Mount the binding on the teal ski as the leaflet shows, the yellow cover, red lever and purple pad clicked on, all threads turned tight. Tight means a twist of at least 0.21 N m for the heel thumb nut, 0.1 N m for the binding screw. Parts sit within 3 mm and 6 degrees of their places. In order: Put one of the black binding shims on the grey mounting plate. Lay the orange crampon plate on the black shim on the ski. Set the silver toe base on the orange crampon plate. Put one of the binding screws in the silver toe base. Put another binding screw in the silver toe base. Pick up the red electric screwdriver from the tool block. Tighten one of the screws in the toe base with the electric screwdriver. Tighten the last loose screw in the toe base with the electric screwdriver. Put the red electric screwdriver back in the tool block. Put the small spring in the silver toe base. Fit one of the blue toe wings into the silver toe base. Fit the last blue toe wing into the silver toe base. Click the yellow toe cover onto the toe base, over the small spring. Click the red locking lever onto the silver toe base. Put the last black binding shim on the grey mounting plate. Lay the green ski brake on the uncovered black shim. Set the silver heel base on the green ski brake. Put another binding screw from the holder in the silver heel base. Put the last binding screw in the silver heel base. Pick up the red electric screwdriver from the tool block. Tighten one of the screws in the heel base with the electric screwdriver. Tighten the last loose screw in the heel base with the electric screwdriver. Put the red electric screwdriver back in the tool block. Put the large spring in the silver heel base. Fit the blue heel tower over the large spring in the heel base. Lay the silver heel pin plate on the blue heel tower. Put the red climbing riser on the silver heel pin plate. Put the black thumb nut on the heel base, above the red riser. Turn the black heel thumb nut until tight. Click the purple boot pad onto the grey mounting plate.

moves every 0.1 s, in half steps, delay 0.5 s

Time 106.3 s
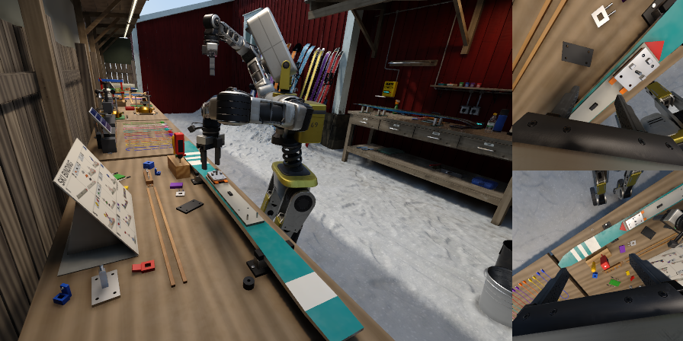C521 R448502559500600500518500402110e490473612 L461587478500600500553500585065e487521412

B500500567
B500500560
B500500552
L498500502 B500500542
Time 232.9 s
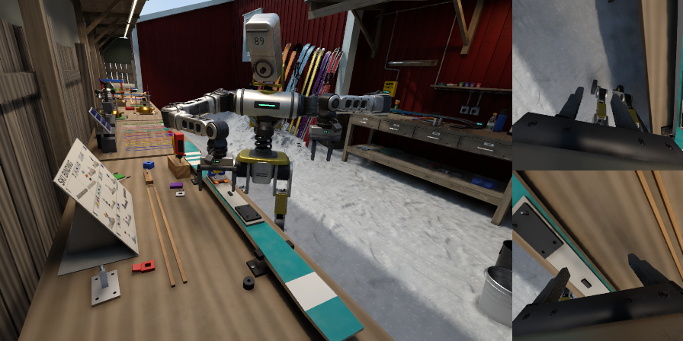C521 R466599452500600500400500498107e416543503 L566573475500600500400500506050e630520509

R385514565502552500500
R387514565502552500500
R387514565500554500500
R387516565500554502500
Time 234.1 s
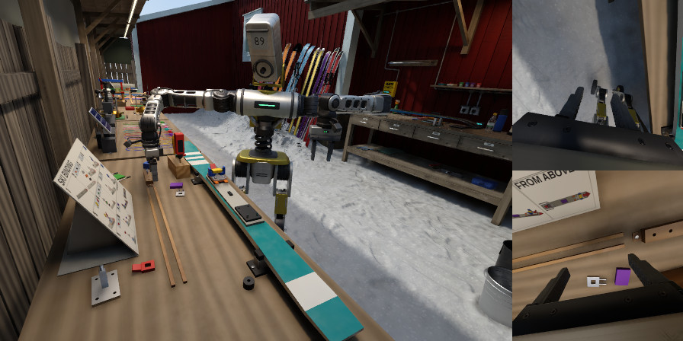C521 R390607497501600500465500594107e386529568 L566573475500600500400500506050e630520509

R385518565500544500500
R389518565500542500500
R397514560500538502500
R415510547500530502500
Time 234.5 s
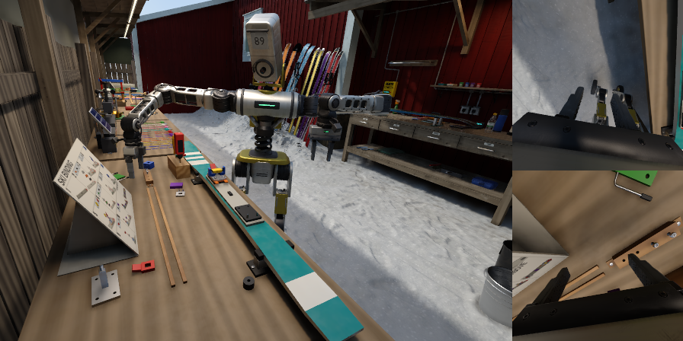C521 R369610510501600499498501600107e387527574 L566573475500600500400500506050e630520509

R444506533500518502500
R468502518502510502500
hold
R498500500500500500500
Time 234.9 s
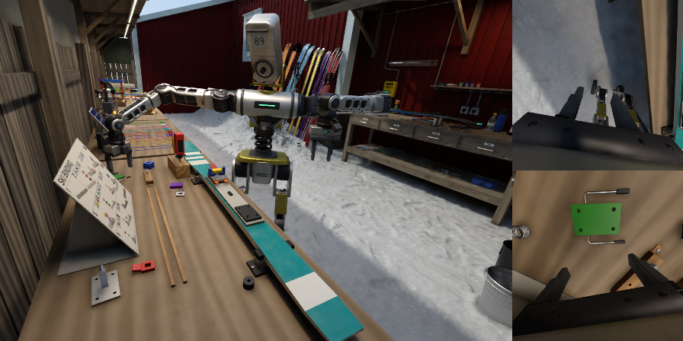C521 R345614524501600499531500595107e387528573 L566573475500600500400500506050e630520509

R500500500
hold
hold
R499512496
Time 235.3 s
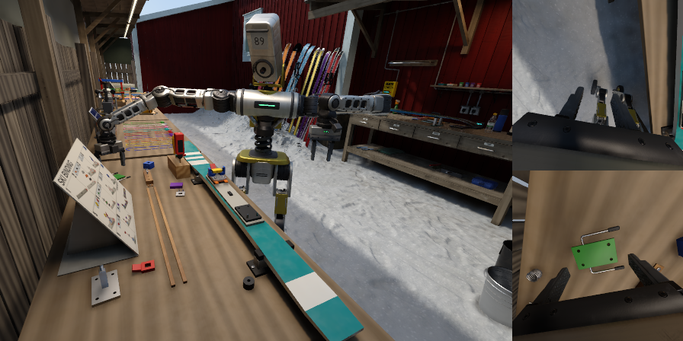C521 R331615532500600500545500589107e386531568 L566573475500600500400500506050e630520509

R497526492
R497542494
R499552496
R500548498
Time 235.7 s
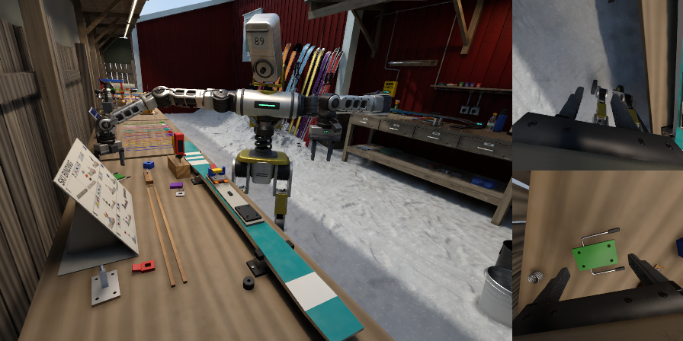C521 R331615532500600500545500589107e386531568 L566573475500600500400500506050e630520509

R500534500
R500516500
hold
R500500500
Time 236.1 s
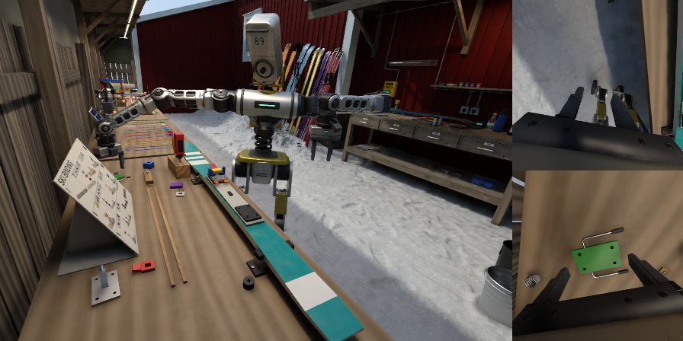C521 R331622531500600500545500589107e386535562 L566573475500600500400500506050e630520509

R500500500500500502460
R500500500500500500460
R500500500500500500460
R500500500500500500490
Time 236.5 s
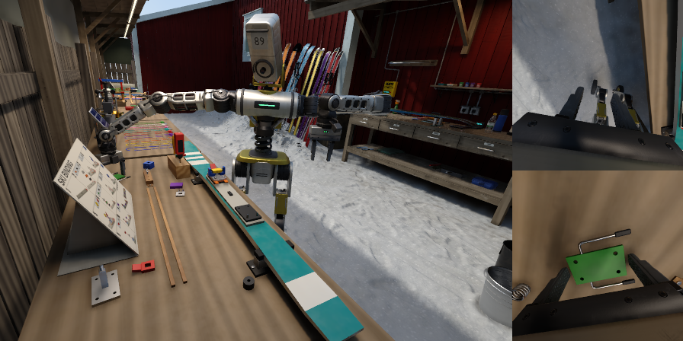C521 R331628531500600500545500589107e386537560 L566573475500600500400500506050e630520509

R500500500500500500490
R500500500500500500490
hold
hold
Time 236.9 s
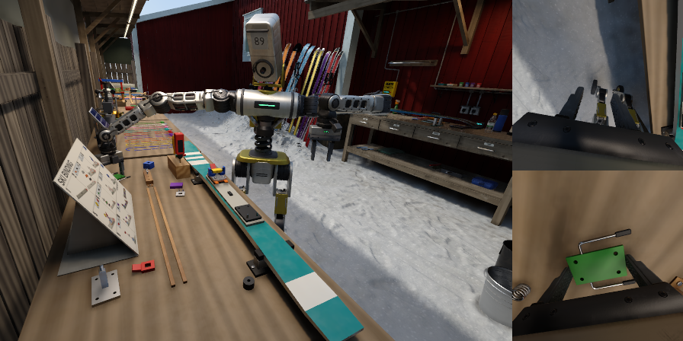C521 R331628531500600500545500589095e386537560 L566573475500600500400500506050e630520509

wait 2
R502492500500498500500
R509484495500494500500
R538476479500478498500
R567474459500460498500
R588470446500446500500
R599470439500440500500
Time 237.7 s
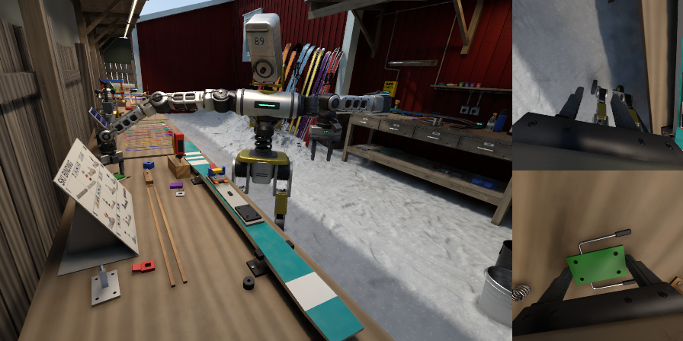C521 R331628531500600500545500589095e386537560 L566573475500600500400500506050e630520509

R603472438500436500500
R601476439500432500500
R599476441500430498500
R597478441500430498500
